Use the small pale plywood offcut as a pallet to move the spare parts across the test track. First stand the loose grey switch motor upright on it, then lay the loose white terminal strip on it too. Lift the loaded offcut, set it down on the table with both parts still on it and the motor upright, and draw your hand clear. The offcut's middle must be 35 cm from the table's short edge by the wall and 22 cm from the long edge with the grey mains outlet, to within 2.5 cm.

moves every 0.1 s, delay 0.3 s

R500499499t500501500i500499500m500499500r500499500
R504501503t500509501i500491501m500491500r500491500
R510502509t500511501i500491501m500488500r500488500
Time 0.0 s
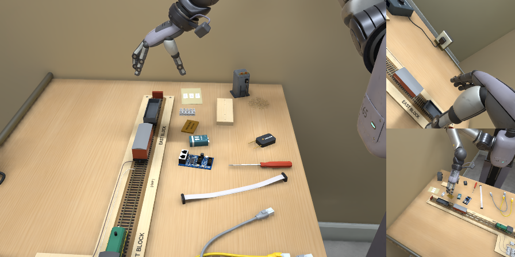C535 R483596436500600500400500506081t513490603i518589604m503590605r489590602e567533475

R521505520501499500500t500508501e525523521
R531508531501498500500t500505500i500495500e538549532
R538511538502496500500t500505500m500499500e548584538
R542513541503493500500t500514501i500492501m500497500e550610529
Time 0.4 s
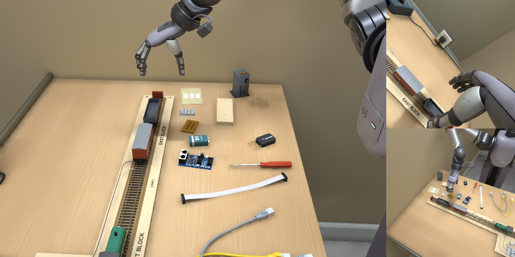C535 R485597438500600500400500506070t513498604i518581605m503581605r490581602e569534476

R543513542505491501500t500501500i500499500m500499500e551613513
R544513542506490501500t500497500i500501500e552599497
R546514546507490500500e551581485
R547513548507490500500
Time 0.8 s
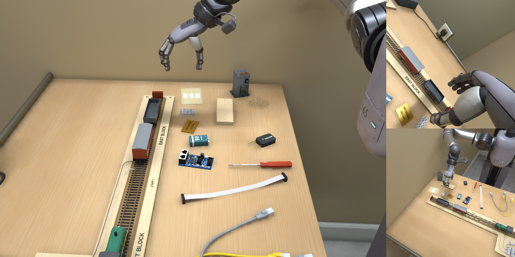C535 R497600451499600502400499500056t513507605i518575606m503577605r489578602e584558488

R546513547507490500500
R545513546507490500500
R545513546506490500500
R545513545506491500500e534526473
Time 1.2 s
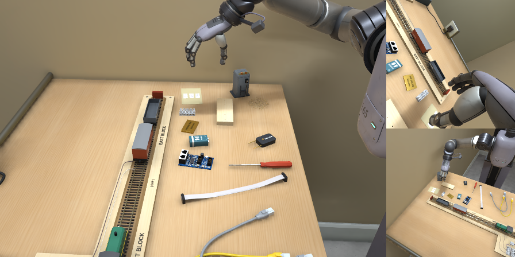C535 R513605466497600508401498488062t513502605i518577606m503577605r489578602e601589484

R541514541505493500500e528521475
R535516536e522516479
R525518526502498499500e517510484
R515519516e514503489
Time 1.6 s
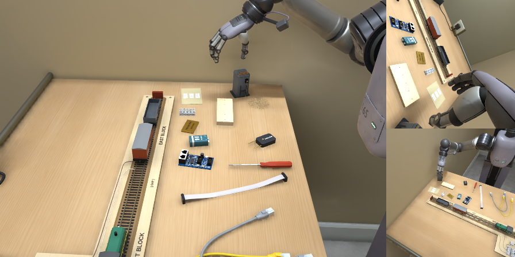C535 R528609482495599515403499477063t513501605i518577606m503577605r489578602e614601475

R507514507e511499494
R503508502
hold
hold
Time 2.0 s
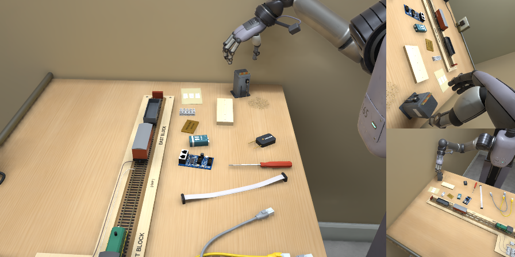C535 R537615491495599517403500474063t513501605i518577606m503577605r489578602e621606468

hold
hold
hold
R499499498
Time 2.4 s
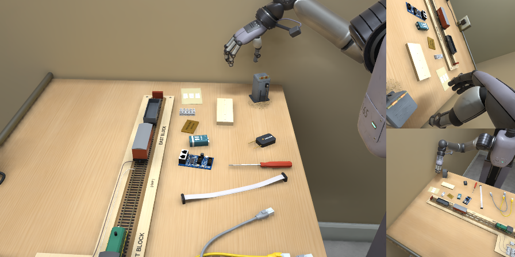C535 R537617491495598517403500474063t513501605i518577606m503577605r489578602e623605467

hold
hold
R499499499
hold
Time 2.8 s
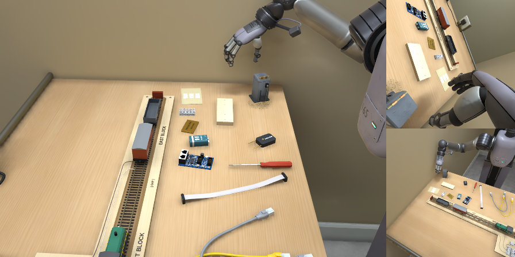C535 R537617491495598517403500474063t513501605i518577606m503577605r489578602e623605467

hold
R507499495e510496497
R516500491e521492492
R526500486500501500500e533487485
R532500484e538483480
R530499486500502500500e538478481
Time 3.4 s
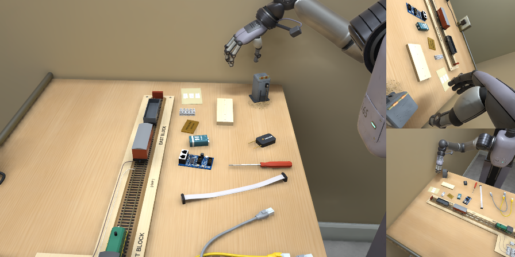C535 R538617490496598517403500474063t513501605i518577606m503577605r489578602e623605467

R523499489e536465488
R513499493e525468495
Re513478499
hold
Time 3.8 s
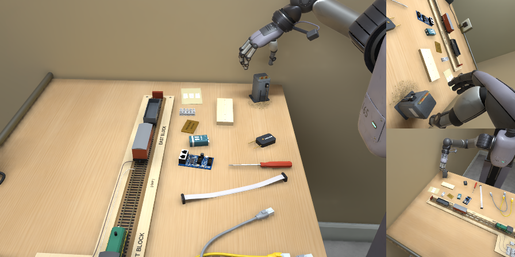C535 R548617485495598517403500476063t513501605i518577606m503577605r489578602e635600461

hold
hold
R500510499t500503500i500497500m500496500r500496500e505489500
R500520499t500504500i500496500m500495500r500495500e507482500
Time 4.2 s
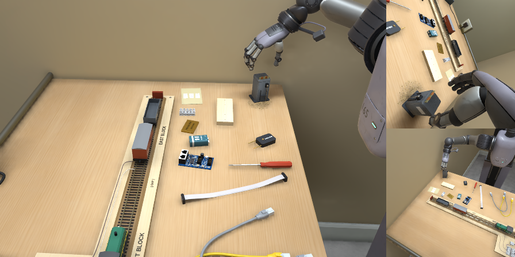C535 R551617484496598517403500476063t513501605i518577606m503577605r489578602e641591460

R500530499500501500500m500495500r500495500e508482499
R499534499t500504500i500496500m500495500r500495500e505484501
R499531499t500504500i500496500m500495500r500495500e503487502
R499524499i500496500m500495500r500495500e501489503
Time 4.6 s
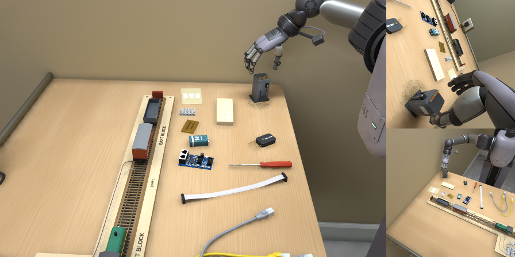C535 R551621484496598517403500476057t513504605i518574606m503573605r490574602e643589460

R500514499t500504500i500496500m500495500r500495500
R500507499t500504500i500495500m500495500r500495500
Rt500504500i500495500m500495500r500495500
Rt500504500i500495500m500495500r500495500
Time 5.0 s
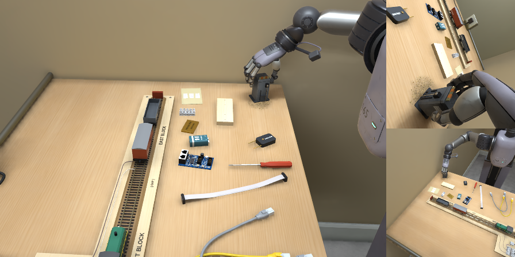C535 R551630484496598517403500477049t513508605i518570606m503568605r490569602e644584460

Rt500504500i500495500m500495500r500495500
Rt500504500i500494500m500495500r500495500
R499499499t500500499i500494500m500499500r500495500
Ri500494500r500495500
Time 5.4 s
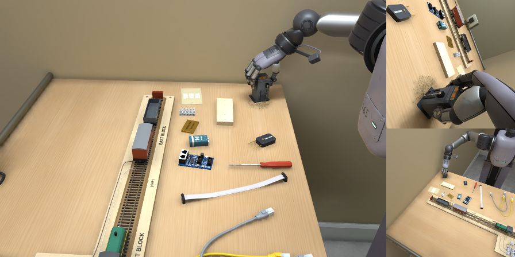C535 R551632484496598517403500477038t513512605i518564606m503562605r490563602e644583460

Rt500504499i500498499m500498499r500495500
Rt500512499i500497499m500497499r500499500
Rt501519497i500495498m500495498r500498499
Rt501519497i500493498
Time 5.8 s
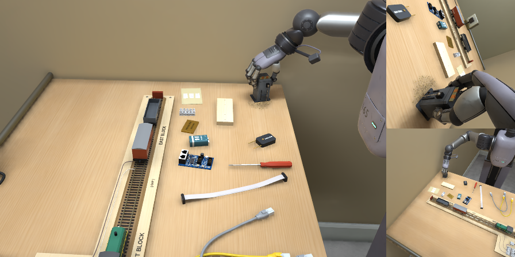C535 R551632484496598517403500477036t513511604i518559606m503560605r490558602e644583460

R499497499t500518497i500491498m500495499
R499490499e499489504
R497482497500498500500e498482507
R493478493500492500500e496483510
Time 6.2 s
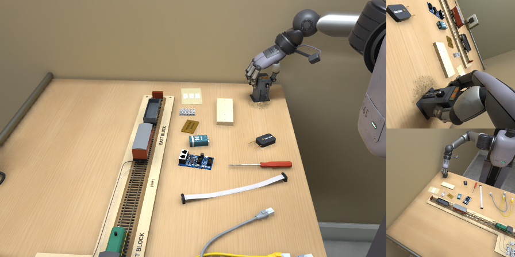C535 R551632484496598517403500477033t514514604i518560605m503559605r489558602e644583460

R489480489500486500500
R486484486500481500500
R485489485500479500500
R485493484500478500500
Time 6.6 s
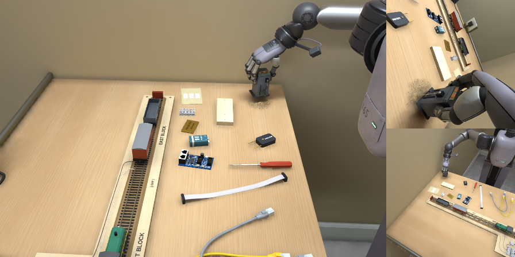C535 R550626483495598517404500472033t514514604i518559605m503559605r489558602e644579462

R486496485500478500500
R486497485500478500500
R487498486500478500500
R487499486500478500500
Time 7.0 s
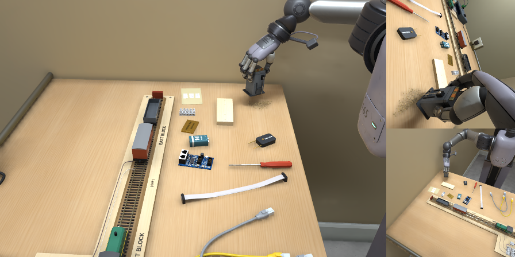C535 R545623478491598515414500449033t514514604i518559605m503559605r489558602e639578467

R487499486500478500500t498517497m500494498
R487499486500478500500
R487499487500478500500
R487499487500478500500
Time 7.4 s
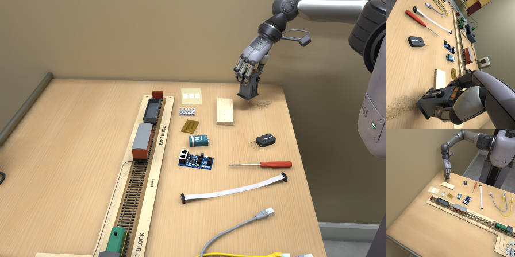C535 R540623474488598512428500431033t514514604i518559605m503559605r489558602e633578473

R486499486500478500500
R486499485500478500500
R485499485500478500500
R485500484500478500500
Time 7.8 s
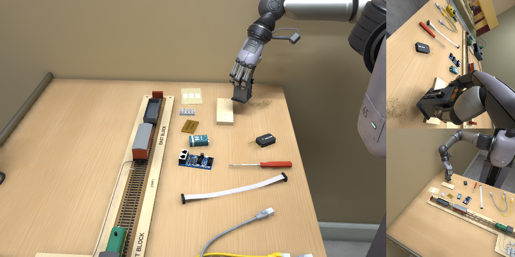C535 R535622469485598508451500413033t512514605i518559605m503559605r489558602e625577478

R484500484500479500500
R483502483500481500500
R483503483500485501500
R486507485
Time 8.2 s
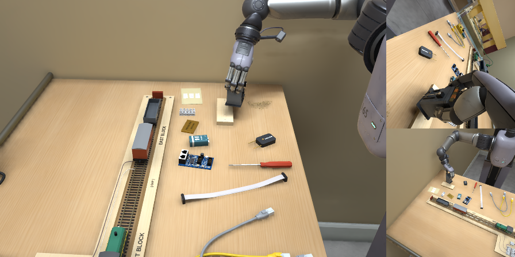C535 R531622465483598504472500404033t512514605i518559605m503559605r489558602e615576483

R490509489500496500500
R495508494
hold
hold
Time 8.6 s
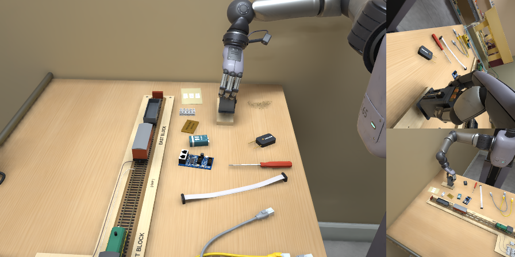C535 R525624459482598501491499400033t512514605i518559605m503559605r489558602e605573487

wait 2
R500500500500499500500
R500502501500497500500
R499504501500496500500
R499505502501496500500
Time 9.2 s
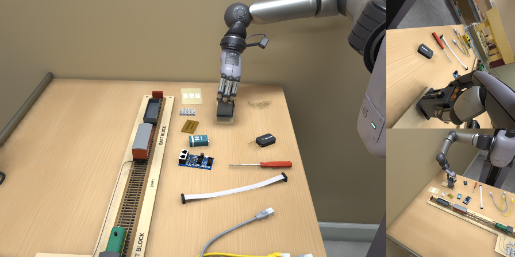C535 R524626458483598501492499400033t512514605i518559605m503559605r489558602e603573487

R499505501
R500504500t501517497i499492498
R500503499
hold
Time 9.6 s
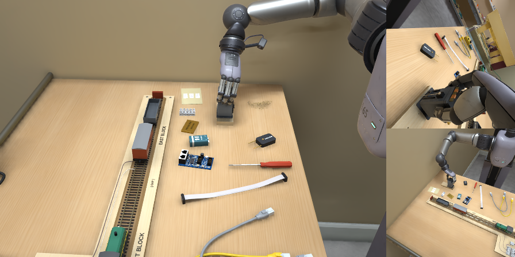C535 R524627459483598500495499400033t512514605i518559605m503559605r489558602e602573487

hold
hold
hold
Rt500512498i500494499m501496499r501498499
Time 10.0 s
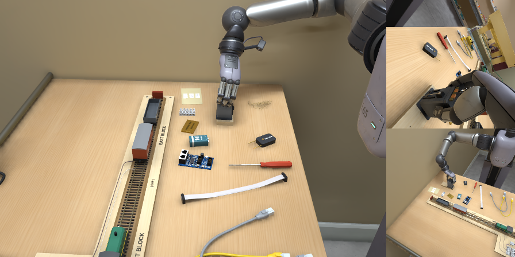C535 R524629459483598500497500400033t513514605i517559605m503559605r489558602e601572487

Rt500504500i500498500m500499500r500499500
R500499499t500499500i500501500m500501500r500501500
Rt500498500i500502500m500502500r500503500
Rt500497500i500504500m500504500r500504500
Rt500496500i500506500m500506500r500506500
Rt500493500i500510500m500511500r500511500
Rt500496500r500510500
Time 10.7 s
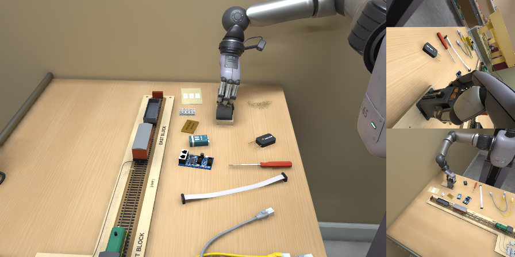C535 R524629459483598501497500400035t513512605i517560605m503559605r489559602e601572487

R500499500t500498500
hold
R500495500t500502500i501500500m500499500r501500500
R499486499m500499500r500499500
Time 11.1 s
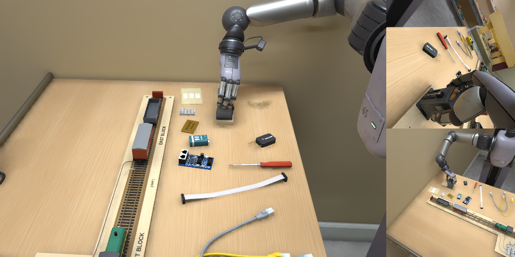C535 R524629459483598500497500400051t513506605i517569605m503569605r489569602e601572487

R493475500500500498500
R481466502500500495500
R465470506500501492500
R451488508500501490500
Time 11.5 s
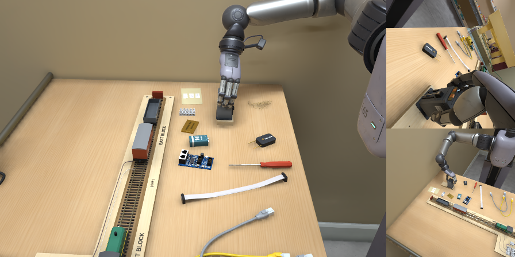C535 R524627459483598500497500400051t513507605i518571605m503571605r490571602e601572487

R446508509500501489500
R451523508500501491500
R461527507500501493500
R473523505
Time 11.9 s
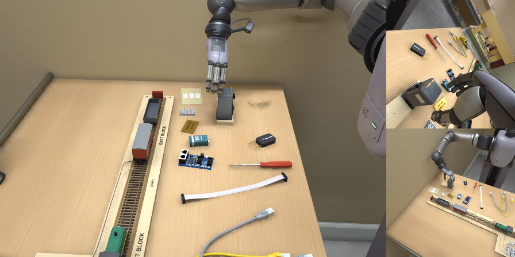C535 R515618461490600500496500400050t513508605i518571605m503571605r489571602e589568488

R483516503
R492508501
hold
R500500499
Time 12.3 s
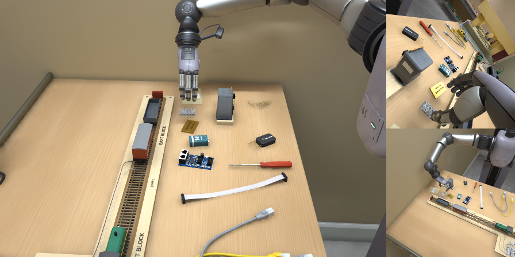C535 R500626464500600499495499400050t513508605i518571605m503571605r489571602e569565485

hold
hold
hold
hold
R501499500
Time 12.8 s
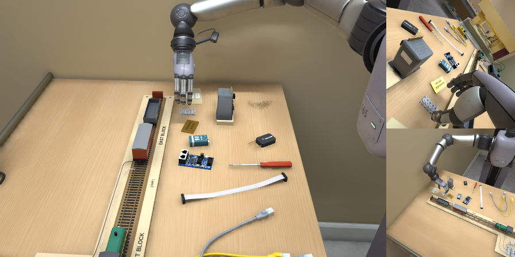C535 R498629465500600500495500400050t513508605i518571605m503571605r489571602e567565484

hold
hold
R501499499
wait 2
R500507499t500502500i500497500m500497500r500497500
R500516500t500504500i500495500m500495500r500495500
R501526500m500495500r500495500
R501530500t500504500i500495500m500495500r500495500
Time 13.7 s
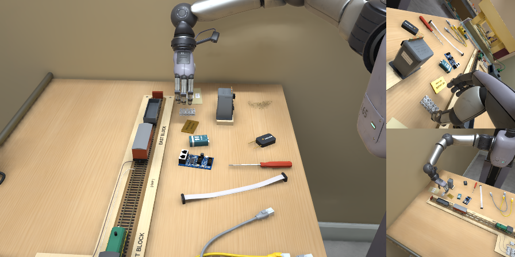C535 R498629465500600500495500400050t513508605i518571605m503571605r489571602e567565484

R501527499t500504500i500495500m500495500r500495500
R500521499t499504500i500495500m500495500r500495500
R500512499t499504500i500495500m500495500r500495500
Rt500505500i500495500m500495500r500495500
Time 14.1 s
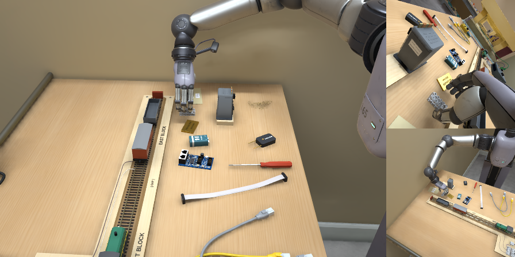C535 R498637465500600499495499400041t513512605i518565605m503565605r489565602e565566484

Rt500505500i500495500m500495500r500495500
Rt500505500i500494500m500495500r500495500
Rt500505500i500494500m500495500r500495500
Rt500506500i500494500m500495500r500495500
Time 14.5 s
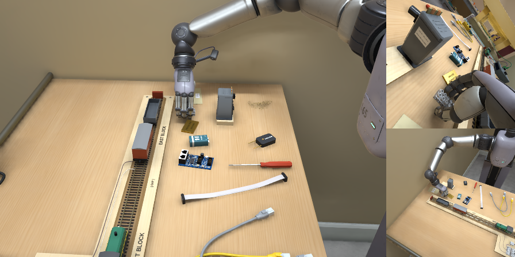C535 R498641465500600500495500400030t513517605i518559605m503559605r489559602e563568483

Rt500506500i500494500m500495500r500495500
Rt500506500i500494500m500495500r500495500
Rt500501500i500497500m500495500r500494500
Rt500505499i499497499m500499500r500494500
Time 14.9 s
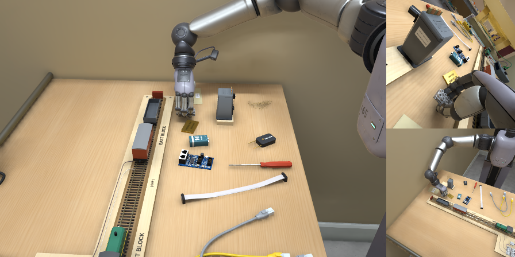C535 R498641465500600500495500400017t513522605i518552606m503553605r489553602e563568483

Rt501510497i499496498m500499499r500496500
Rt501515495i499494497m500499498r500498499
Ri500493497r500498499
Rt500513496
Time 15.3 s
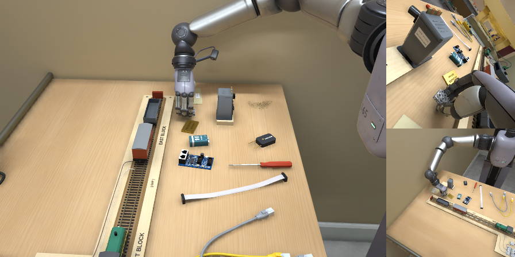C535 R498641465500600500495500400015t513523605i518550606m503550606r489548603e563568483

R501495499t499512497i500491497m500497499
R501488500500501500500
R502482501500505500500
R503480502500512500500
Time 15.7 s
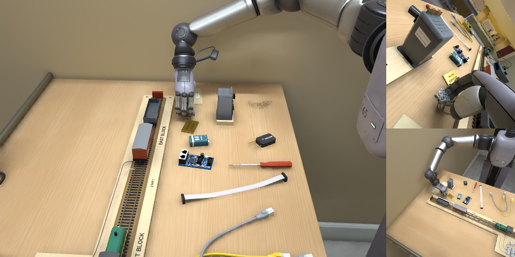C535 R498641465500600500495500400013t514525604i518551605m503550605r489548603e563568483

R506482504500518500500
R507486506500521500500
R509490508500522500500
R509493508500523500500
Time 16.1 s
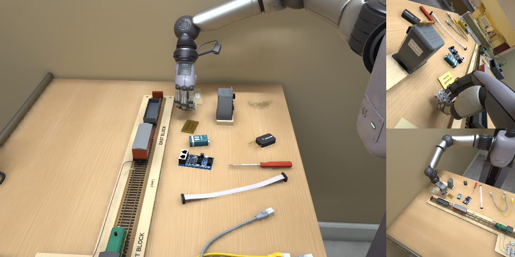C535 R499636466500600500487500401013t513524605i518551605m503550605r489548603e567567484

R510495508500523500500
R509496508500523500500
R510498508500523500500
R509498508500523500500
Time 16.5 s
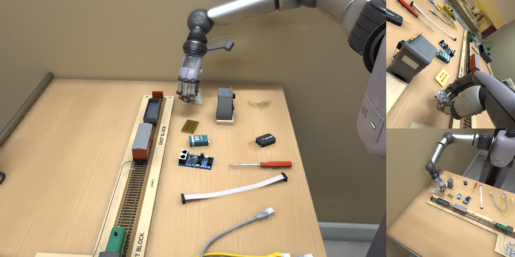C535 R502633468500600500461500408013t513524605i518551605m503550605r489548603e577567487

R510499507500522500500
R510499506500522500500
R511499505500522500500t499512496i500493498m501499499r501497499
R511499504500523500500
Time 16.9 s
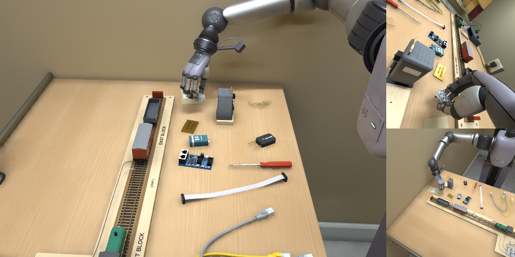C535 R505632471500600500438500422013t513524605i518551605m503550605r489548603e587569488

R512499503500523500500
R512499502500523500500
R512499501500523500500
R513499500500523500500e522499496
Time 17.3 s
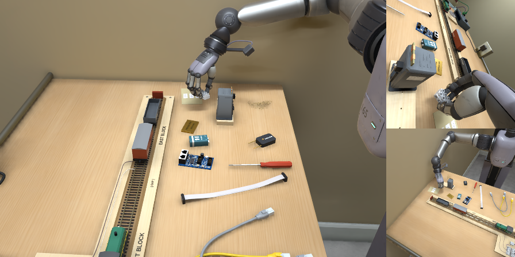C535 R509632473500600500419500441013t513525604i518551606m504551605r489548603e597572488

R513499499500523500500e522500495
R514500498500523500500e521499495
R514499497500523500500
R515500495500522500500
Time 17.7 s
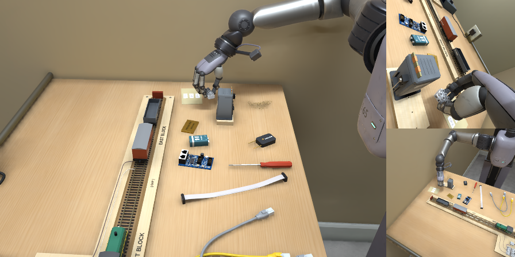C535 R513632474500600500406500465013t513525604i518551606m504551605r489548603e605573487

R515500495500521500500
R515501495500519500500
R513505496500515500500
R511509496
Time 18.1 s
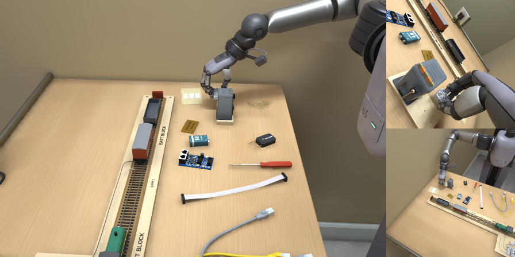C535 R518632473500600500400500491013t513525604i518551606m504551605r489548603e613573485

R508511497
hold
hold
hold
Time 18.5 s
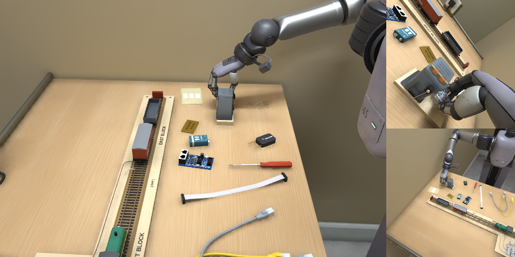C535 R523634472500600500400500507013t513525604i518551606m504551605r489548603e618574483

Rm500498500r501496498
hold
hold
hold
R499500499
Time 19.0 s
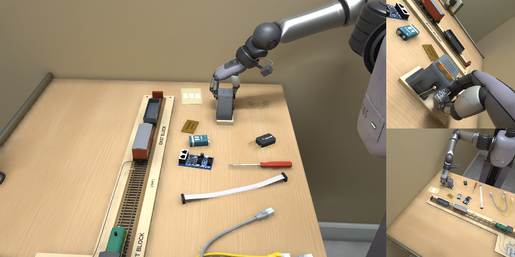C535 R523636472500600500400500507013t513525604i518551606m504551605r489548603e618574482

hold
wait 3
R500501499500497500500
R500503499500494500500
R500505499500493500500
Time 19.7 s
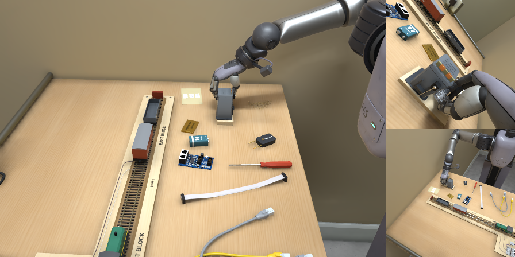C535 R523636472500600500400500507013t513525604i518551606m504550605r490547602e618574482

R500505500500494500500
R500506500
R500505499
hold
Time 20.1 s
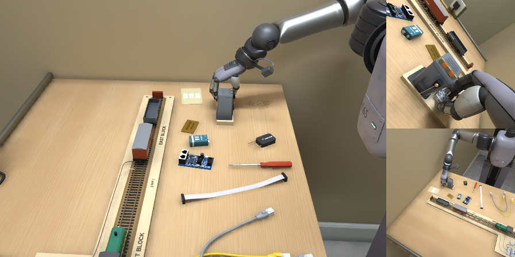C535 R523637471500600500400500501013t513525604i518551606m504550605r490547602e618574483

R500501499
Rt499512497r500498499
hold
hold
